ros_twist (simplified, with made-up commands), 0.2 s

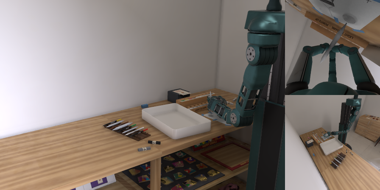R -172 -524 83, -36 -88 -29, 93 -38 0, 5, tips 0 -19 153, 6 3 147, -6 3 147. Base. Camera 1270 870 747, -53 -79 -30, -83 55 0

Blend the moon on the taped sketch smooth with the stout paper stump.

twist: {linear: {x: -0.001, y: -0.003, z: 0.057}, angular: {x: 0.00, y: 0.00, z: 0.00}}
gripper: {position: 0.011}
thumb: {thumb_x: 0.000, thumb_y: 0.000, thumb_z: 0.000}
index: {index_x: 0.000, index_y: 0.000, index_z: 0.000}
middle: {middle_x: 0.000, middle_y: 0.000, middle_z: 0.000}
cmd_vel: {linear: {x: 0.000, y: 0.000}, angular: {z: 0.00}}
